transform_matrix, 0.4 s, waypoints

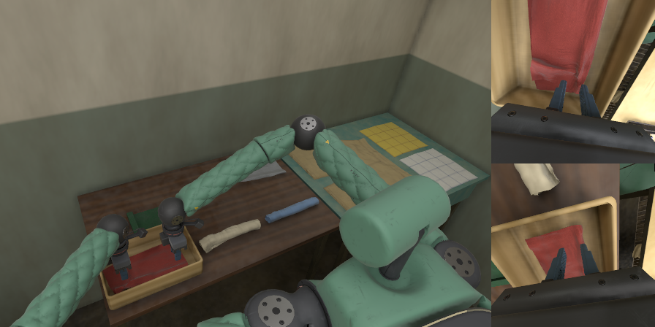R 538 383 72, 0 0 -100, -99 -15 0, 28. L 512 559 75, 0 0 -100, -99 -15 0, 26. Camera -224 486 1073, 72 -32 -62, -35 -93 7
right matrix: 0.150 -0.989 0.005 0.538 -0.989 -0.150 -0.003 0.383 0.004 -0.004 -1.000 0.072; gripper: 0.028
left matrix: 0.146 -0.989 -0.004 0.512 -0.989 -0.146 0.002 0.559 -0.003 0.003 -1.000 0.075; gripper: 0.026

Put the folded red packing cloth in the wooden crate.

right matrix: 0.149 -0.989 0.006 0.554 -0.989 -0.149 -0.003 0.384 0.004 -0.005 -1.000 0.086
left matrix: 0.146 -0.989 -0.003 0.528 -0.989 -0.146 0.002 0.561 -0.002 0.003 -1.000 0.088
